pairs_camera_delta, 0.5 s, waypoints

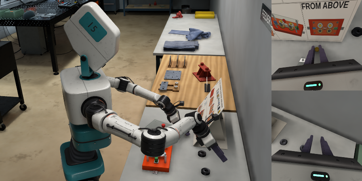R 403 305 1429, 60 70 39, 9 42 -90, 34. L 314 255 1873, 58 74 34, -2 43 -90, 19. Base. Camera 1059, -3 -90 -43

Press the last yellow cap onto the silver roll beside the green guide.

R: rotation rx=+0.1 ry=+0.1 rz=+0.0 | L: position x=-25 y=-19 z=-47 rotation rx=-0.3 ry=+3.5 rz=+1.7 grip=-19
